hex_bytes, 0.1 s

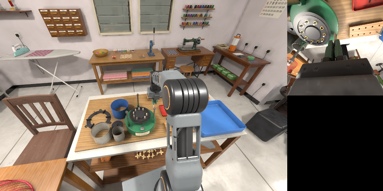R 72 509 542, 0 100 0, 98 0 17, 6. Base. Camera 744, 0 64 76, 100 0 0

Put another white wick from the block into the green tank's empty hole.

81A74784B800800800FFF800800800
